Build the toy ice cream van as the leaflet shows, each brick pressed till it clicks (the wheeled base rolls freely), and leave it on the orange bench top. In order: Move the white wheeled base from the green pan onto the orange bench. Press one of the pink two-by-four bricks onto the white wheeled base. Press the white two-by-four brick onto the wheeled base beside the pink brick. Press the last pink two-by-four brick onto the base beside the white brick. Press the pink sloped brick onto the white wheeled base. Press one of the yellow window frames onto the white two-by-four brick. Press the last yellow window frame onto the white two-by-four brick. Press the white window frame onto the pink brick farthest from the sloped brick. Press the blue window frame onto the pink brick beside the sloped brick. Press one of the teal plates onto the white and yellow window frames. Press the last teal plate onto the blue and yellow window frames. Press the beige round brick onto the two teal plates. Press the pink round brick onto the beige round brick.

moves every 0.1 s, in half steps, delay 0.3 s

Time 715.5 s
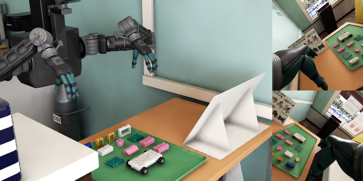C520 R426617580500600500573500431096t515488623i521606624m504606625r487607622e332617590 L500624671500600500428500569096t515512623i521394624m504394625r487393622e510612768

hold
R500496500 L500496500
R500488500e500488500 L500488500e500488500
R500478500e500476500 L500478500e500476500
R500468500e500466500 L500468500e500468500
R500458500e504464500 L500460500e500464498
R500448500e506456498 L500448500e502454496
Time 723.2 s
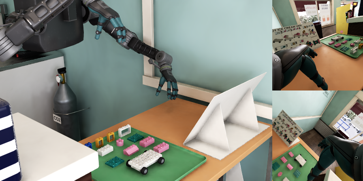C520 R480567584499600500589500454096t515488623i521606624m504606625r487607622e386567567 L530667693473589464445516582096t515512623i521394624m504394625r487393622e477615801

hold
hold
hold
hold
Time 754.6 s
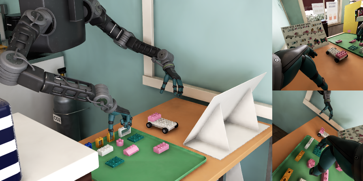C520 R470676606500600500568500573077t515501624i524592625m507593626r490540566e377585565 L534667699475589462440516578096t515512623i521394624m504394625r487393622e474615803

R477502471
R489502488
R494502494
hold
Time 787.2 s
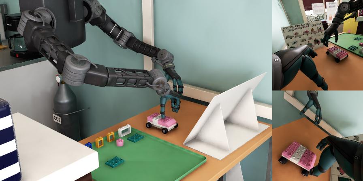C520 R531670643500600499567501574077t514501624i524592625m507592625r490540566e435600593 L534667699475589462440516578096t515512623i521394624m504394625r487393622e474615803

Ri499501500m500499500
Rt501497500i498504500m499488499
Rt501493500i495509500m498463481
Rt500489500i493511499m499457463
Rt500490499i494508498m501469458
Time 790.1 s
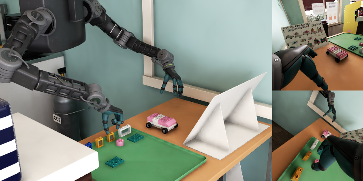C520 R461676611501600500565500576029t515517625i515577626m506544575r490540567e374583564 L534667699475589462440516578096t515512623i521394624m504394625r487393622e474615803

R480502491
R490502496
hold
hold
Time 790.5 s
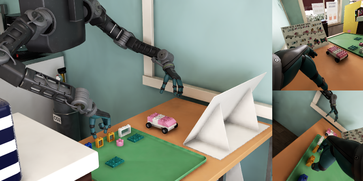C520 R452677606500600500565500576029t515517625i515577626m506544575r490540567e367579565 L534667699475589462440516578096t515512623i521394624m504394625r487393622e474615803

hold
R498508500
R494520500
R494536500
R496546500500502500500
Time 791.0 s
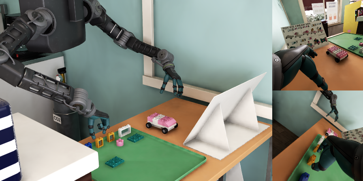C520 R451678606500600500565500576029t515517625i515577626m506544575r490540567e367579565 L534667699475589462440516578096t515512623i521394624m504394625r487393622e474615803

R498540500
R500526500
R498514498
hold
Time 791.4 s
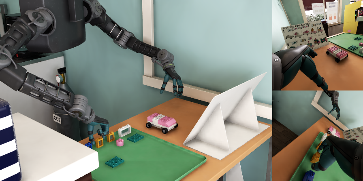C520 R450686606500600500566500575029t515517625i515577626m506544575r490540567e369583565 L534667699475589462440516578096t515512623i521394624m504394625r487393622e474615803

R500500500
hold
Rt500505500i500495500
hold
Rt500505500i500495500
Rt500505500i500495500
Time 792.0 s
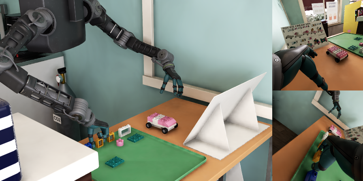C520 R450688606500600500566500575028t515517625i515577626m506544575r490540567e369584565 L534667699475589462440516578096t515512623i521394624m504394625r487393622e474615803

Rt500505500i500495500
Rt500505500i500494500
Rt500505500i500497500
Rt500510497i501490497m500500499r500500498
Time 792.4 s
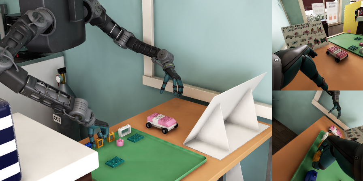C520 R450688606500600500566500575019t515523625i515570626m506543574r490540567e369584565 L534667699475589462440516578096t515512623i521394624m504394625r487393622e474615803

Rt502520494i503480493m500500497r500500497
Rt502528490i504472489r500500497
Rt503528490m500500497r500500497
Rt503528490i505473490m500500497r500500497
R500498500m500500497r500500497
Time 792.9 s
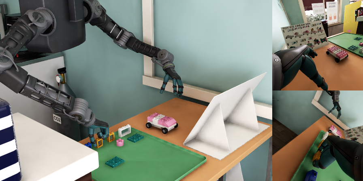C520 R450687606500600500566500575014t515526624i516567625m506544573r490540564e369584565 L534667699475589462440516578096t515512623i521394624m504394625r487393622e474615803

R500488500m500500497r500500497
R502472500
R504446502i500472489m500500497r500501497
R508430506
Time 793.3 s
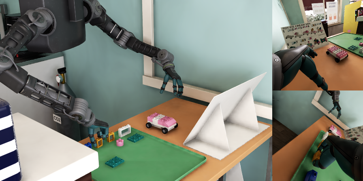C520 R450687606500600500566500575013t515527624i519567625m506544569r490540561e369583565 L534667699475589462440516578096t515512623i521394624m504394625r487393622e474615803

R518440511500510500500t505527490m500500497r500501498
R527464517500522502500
R537482526500530502500i505473490m500501498r500501499
R547490530500534500500
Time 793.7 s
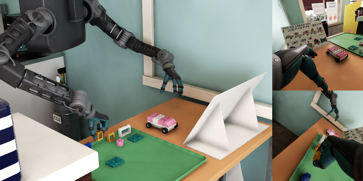C520 R451675607500600500566500575014t515527624i515567625m506544566r490541557e366578565 L534667699475589462440516578096t515512623i521394624m504394625r487393622e474615803

R551494532500536500500
R551496534500536500500
R551498534500536498500e538532504
R553498532500536498500e538536506
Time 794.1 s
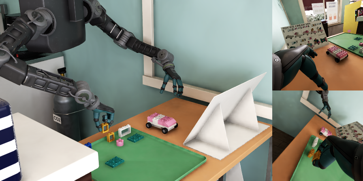C520 R460672612499600500581501558014t515527624i519567626m506545563r490542556e370581565 L534667699475589462440516578096t515512623i521394624m504394625r487393622e474615803

R555494532500536498500t505527491i500472489r500501499e538546512
R553496534500538500500
R551496534500538500500
R551496532500536500500
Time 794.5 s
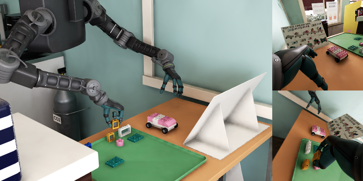C520 R471671619500600500594500535014t515527624i519567626m506545563r490542556e378590566 L534667699475589462440516578096t515512623i521394624m504394625r487393622e474615803

R551496532500536500500
R553498534500536500500
R553498534500536498500
R553496534498536500500
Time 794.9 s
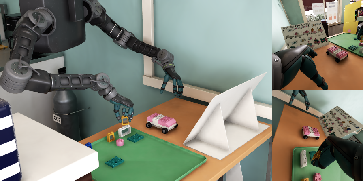C520 R482670627499600500600501508014t518527624i515567625m506545563r490543555e388602572 L534667699475589463440516578096t515512623i521394624m504394625r487393622e474615803

R553496534498536500500
R553498534500536500500t501527490i505473490
R551500534500536500500
R553498534498536500500
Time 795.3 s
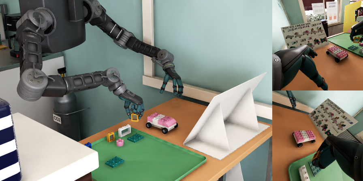C520 R493669634499600500598501481014t518527624i515567625m506545563r490543555e401613581 L534667699475589463440516578096t515512623i521394624m504394625r487393622e474615803

R553498534498536498500e568524561
R553498532500536498500e564516561
R547500530500534500500
R541502528500528500500
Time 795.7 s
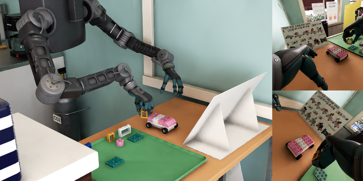C520 R505669641499600500590501456014t517527624i518567625m506545563r490543555e414620594 L534667699475589463440516578096t515512623i521394624m504394625r487393622e474615803

R527510519498518500500
R514516509498510500500
R504514502
R500508500
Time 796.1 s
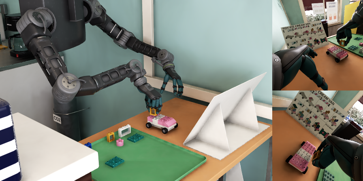C520 R514670648500600500577500436014t516527624i518567625m506545563r490543555e424622606 L534667699475589463440516578096t515512623i521394624m504394625r487393622e474615803

R500504500
hold
hold
hold
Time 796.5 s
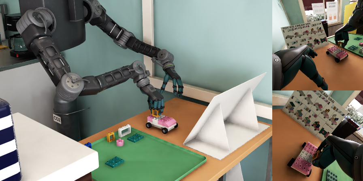C520 R515672648500600500575500434014t516527624i518567625m506545563r490543555e425622607 L534667699475589462440516578096t515512623i521394624m504394625r487393622e474615803

hold
R500508502498504500500
R500514504494508502500
R500512504
R500508502
R500508498
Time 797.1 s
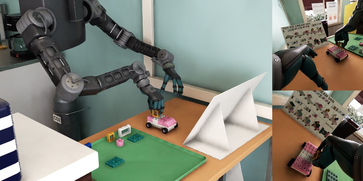C520 R515673648499600498574499433014t516527624i518567625m506545563r490543555e425623609 L534667699475589462440516578096t515512623i521394624m504394625r487393622e474615803

R500506500
R500504500
Rt504527490i502472489
hold
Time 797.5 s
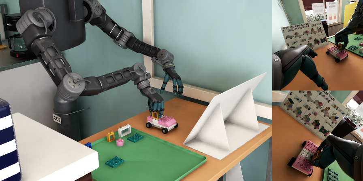C520 R515675649499600497573499432014t516527624i518567625m506545563r490543555e426623610 L534667699475589462440516578096t515512623i521394624m504394625r487393622e474615803

hold
hold
R500508502
R500512502
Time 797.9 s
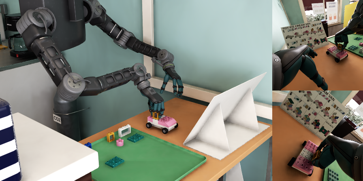C520 R515675648499600497573499432014t517527624i520567626m506545563r490543555e426623610 L534667699475589462440516578096t515512623i521394624m504394625r487393622e474615803

R498514502
R498514502
hold
hold
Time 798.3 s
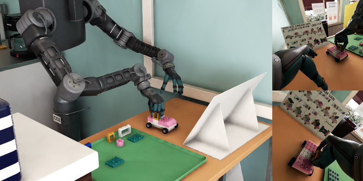C520 R515676648499600497573498432014t517527624i520567626m506545563r490543555e425624610 L534667699475589462440516578096t515512623i521394624m504394625r487393622e474615803

R496510504t505527491
R496506504
R498502504
R498502504t504521494i499476492
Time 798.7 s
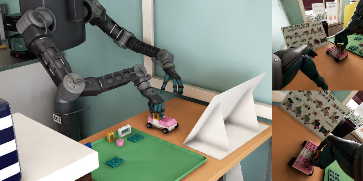C520 R515676648500600497573498432014t517527624i520567626m506545563r490543555e425624610 L534667699475589462440516578096t515512623i521394624m504394625r487393622e474615803

Rt501507498i499493498
R500502502t500499500i501501500
Rt500498500i501504500
Rt500496500i501505500
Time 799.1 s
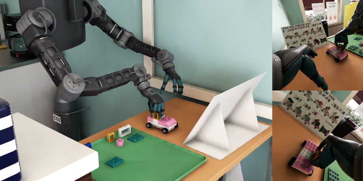C520 R515676648499600497573499432015t518526624i519567626m506545563r490543555e425624610 L534667699475589462440516578096t515512623i521394624m504394625r487393622e474615803

Rt499490500i499510500m500499505r500498504
Rt498492500i497507500m500500506r500497506
Ri496503500m500500506r500498508
Rt499499500m500500506
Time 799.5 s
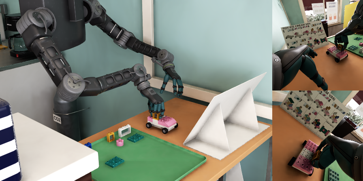C520 R515676649499600497573499432021t517523624i520572626m506545563r490543555e425624610 L534667699475589462440516578096t515512623i521394624m504394625r487393622e474615803

Rm500499505r500500504
hold
Rr500500502
Ri499500500
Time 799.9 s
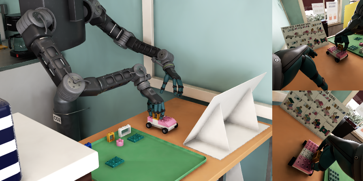C520 R515676649499600497573499432029t516516624i516577626m506544572r490541564e425624610 L534667699475589462440516578096t515512623i521394624m504394625r487393622e474615803

R500498500
R500486500
R498472500
R494450496e505488482
R486436491500498500500e501484472
